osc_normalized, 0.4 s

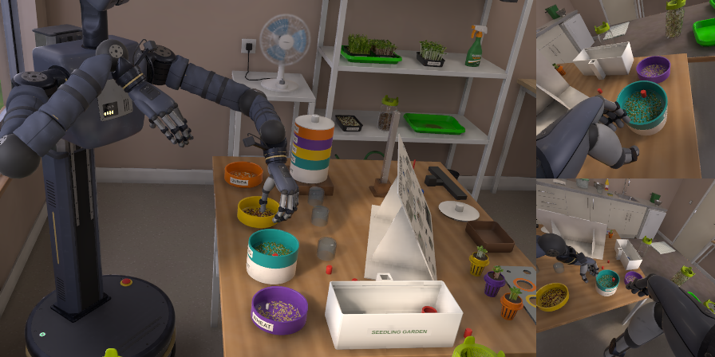R 440 -111 357, 0 34 -94, 100 0 0, 96, tips 15 -12 123, 21 106 124, 4 106 125, -13 107 122, -28 104 102. L 638 71 121, -13 -28 -95, -97 23 7, 41, tips 15 -19 125, 21 -75 126, 4 -74 125, -13 -74 122, -28 -76 109. Base. Camera 1332 -1065 885, -48 76 -44, 82 56 8

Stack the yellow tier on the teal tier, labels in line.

[0.000, 0.000, 0.000, 0.000, 0.000, 0.000, -1.00, 0.000, 0.000, 0.000, 0.000, 0.000, 0.000, 0.000, 0.000, 0.000, 0.000, 0.000, 0.000, 0.000, 0.000, 0.000, -0.255, 0.267, -0.080, -0.012, 0.025, -0.427, 0.44, 0.008, -0.060, -0.015, 0.000, 0.053, -0.008, 0.000, 0.026, -0.006, 0.000, 0.011, 0.000, 0.000, 0.000, 0.000, 0.000, 0.000, 0.000]
